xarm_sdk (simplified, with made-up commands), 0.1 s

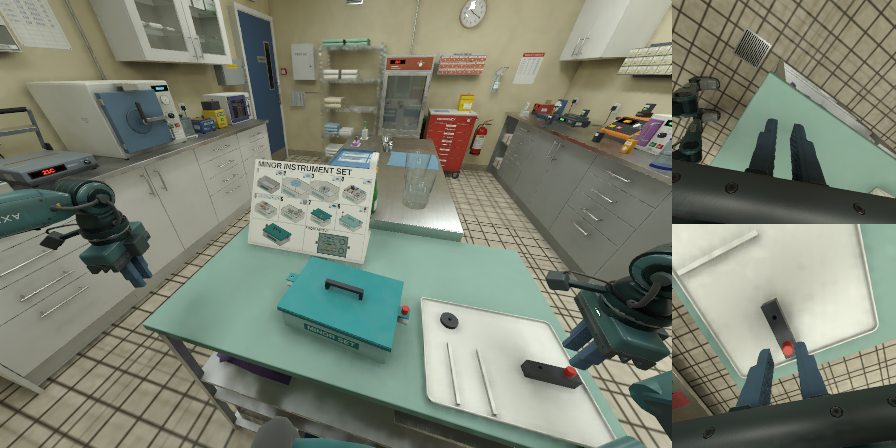R 220 -483 99, 1 0 -100, 80 -60 0, 24. L 562 337 124, 1 0 -100, 99 -11 1, 16. Base. Camera 116 -19 514, 81 -18 -56, -22 -98 0
right.set_servo_cartesian([219.6, -483.5, 98.6, 179.8, -0.3, 52.8])
right.set_gripper_position(189)
left.set_servo_cartesian([561.6, 337.2, 123.7, 179.5, -0.1, 83.9])
left.set_gripper_position(121)
base.move(0.0, 0.0, 0.0)

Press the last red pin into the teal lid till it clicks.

right.set_servo_cartesian([210.8, -499.9, 82.6, 179.7, -0.2, 52.8])
left.set_servo_cartesian([561.7, 337.1, 123.6, 179.5, -0.2, 83.9])
base.move(0.0, 0.1, 0.0)
